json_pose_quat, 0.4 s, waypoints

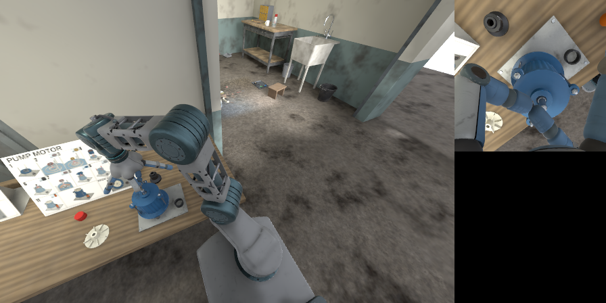R 456 325 193, 3 -4 -100, -100 -5 -3, 2, tips 0 -10 127, 121 0 140, 0 11 128, -122 0 140. Base. Camera 12 132 734, 62 -27 -74, -39 -92 0
{"arm": {"position": [0.456, 0.325, 0.193], "rotation": [0.004, 0.722, -0.691, 0.024], "gripper": 0.002, "thumb": [0.000, -0.010, 0.127], "index": [0.121, 0.000, 0.140], "middle": [0.000, 0.011, 0.128], "ring": [-0.122, 0.000, 0.140]}, "base": [0.000, 0.000, 0.000]}

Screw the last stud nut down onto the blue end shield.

{"arm": {"position": [0.391, 0.378, 0.170], "rotation": [0.015, 0.888, -0.458, 0.024], "gripper": 0.000, "thumb": [0.000, -0.008, 0.125], "index": [0.122, 0.000, 0.140], "middle": [0.000, 0.006, 0.125], "ring": [-0.121, 0.000, 0.140]}}
